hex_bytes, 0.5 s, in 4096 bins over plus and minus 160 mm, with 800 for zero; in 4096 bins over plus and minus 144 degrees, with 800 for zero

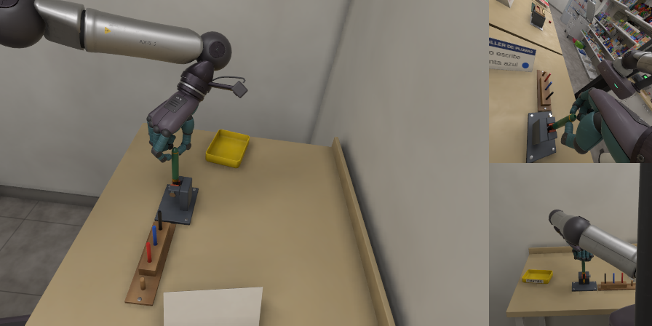R -103 443 569, -4 100 -5, -62 -6 -78, 7, tips 17 31 107, 18 62 108, 6 43 74, -10 40 66, -22 39 60. Camera 582, 7 61 79, 99 -12 0

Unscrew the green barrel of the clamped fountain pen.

80F80680080681566EEE77FF7D27F68007C7806800800800800800800800800800
